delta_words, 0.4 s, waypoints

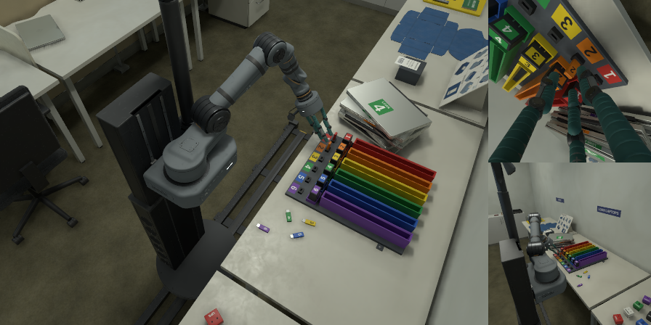R 347 1100 985, 51 80 -32, -67 60 44, 34. Base. Camera 1192, 0 79 61, 100 0 0

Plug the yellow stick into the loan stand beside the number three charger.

R left 1 up 8 away 1 tipaway 0 B500500500
